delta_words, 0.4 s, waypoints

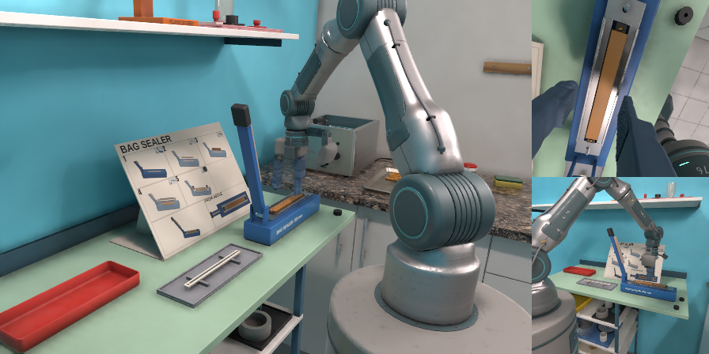R 101 404 1191, 4 100 -3, 86 -5 -51, 53. Base. Camera 514, 1 30 96, 100 -4 0

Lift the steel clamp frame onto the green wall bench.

R left 1 down 40 tipaway 0 B500500500
